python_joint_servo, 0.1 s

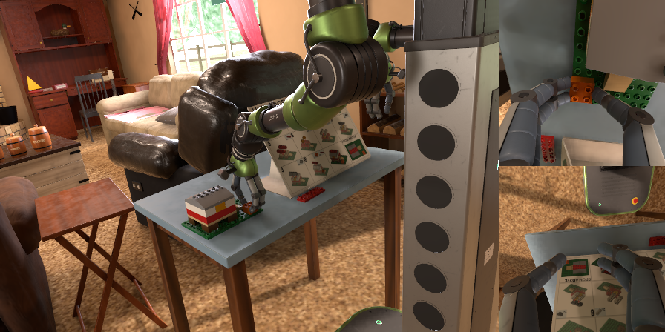R joints -5 -38 132 -40 -96 -89, 221 -280 197, 0 0 -100, 0 100 0, 42, tips 0 -30 145, 12 30 146, -12 29 147. L joints -11 -22 95 -12 -37 -161, 349 182 31, -4 0 -100, 100 2 -4, 25, tips 0 21 144, 12 -21 146, -12 -21 146. Torso joints 751. Base. Camera -386 738 462, 74 -58 -33, -64 -75 -13
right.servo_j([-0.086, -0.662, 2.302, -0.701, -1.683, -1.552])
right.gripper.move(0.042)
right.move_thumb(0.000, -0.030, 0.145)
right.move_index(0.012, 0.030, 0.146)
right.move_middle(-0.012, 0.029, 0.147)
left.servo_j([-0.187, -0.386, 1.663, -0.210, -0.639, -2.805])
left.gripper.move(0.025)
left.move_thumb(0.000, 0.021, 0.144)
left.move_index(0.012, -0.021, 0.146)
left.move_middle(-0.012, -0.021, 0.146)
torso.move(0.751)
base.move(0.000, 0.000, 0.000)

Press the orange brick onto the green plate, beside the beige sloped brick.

right.servo_j([-0.088, -0.661, 2.303, -0.701, -1.686, -1.552])
right.gripper.move(0.043)
right.move_index(0.012, 0.029, 0.147)
left.servo_j([-0.185, -0.381, 1.627, -0.215, -0.609, -2.797])
left.gripper.move(0.010)
left.move_thumb(0.000, -0.008, 0.130)
left.move_index(0.012, 0.006, 0.135)
left.move_middle(-0.012, 0.006, 0.135)
